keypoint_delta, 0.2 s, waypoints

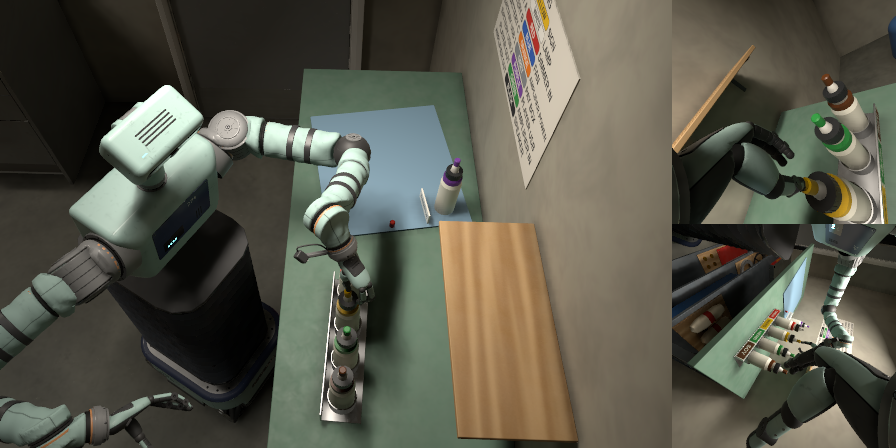R -305 1058 239, 76 53 -37, 44 0 90, 81, tips 13 -10 103, 18 89 104, 3 90 105. L 46 1068 530, 0 100 0, -73 0 68, 24, tips 13 -20 105, 20 -56 105, 5 -57 105. Base. Camera 1306, 0 83 55, 100 0 0

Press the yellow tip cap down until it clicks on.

R500500500t500500500i500500500m500500500 L499501500498501503505501497t500501500i500500500m500500500 B500500500
